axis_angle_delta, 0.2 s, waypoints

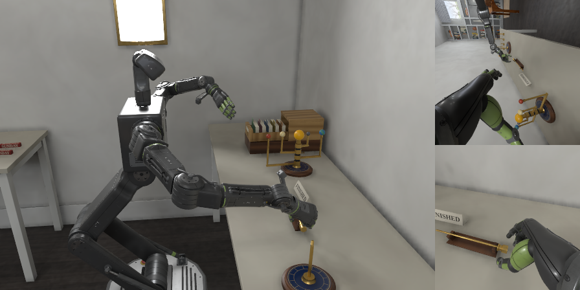R 592 -374 69, 6 51 -86, 99 -12 0, 33, tips 15 14 124, 15 80 125, 6 43 74, -10 40 66, -22 39 60. L 426 238 291, 77 -12 -63, 15 99 0, 96, tips 15 36 106, 21 -130 107, 4 -131 108, -12 -130 105, -31 -125 83. Base. Camera 195 -1435 803, 8 92 -37, 100 -9 -1

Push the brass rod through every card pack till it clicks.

right position: 0.2 0.1 -0.2; rotation: 0.65 -0.66 0.38 0.1; gripper: 3.2; thumb: 0.0 0.3 0.0; index: 0.0 -0.2 0.0; middle: 0.0 0.0 0.0; ring: 0.0 0.0 0.0; little: 0.0 0.0 0.0
left position: 0.0 0.0 0.0; thumb: 0.1 0.1 0.0; index: 0.0 0.0 0.0; middle: 0.0 0.0 0.0; ring: 0.0 0.0 0.0; little: 0.0 0.0 0.0
base: 0.0 0.0 0.0
